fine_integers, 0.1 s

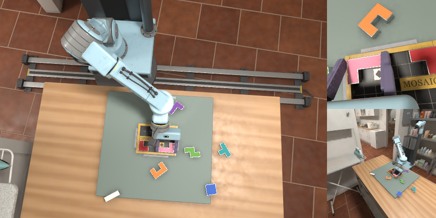R 570 293 42, 79 0 -61, 1 -100 0, 58. Base. Camera 633 323 1028, -22 -2 -98, -8 100 -1
57020,29342,4203,28217,137,13794,5792,0,0,0

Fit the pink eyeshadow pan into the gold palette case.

57012,29443,3803,28213,127,13794,4703,1,-1,0
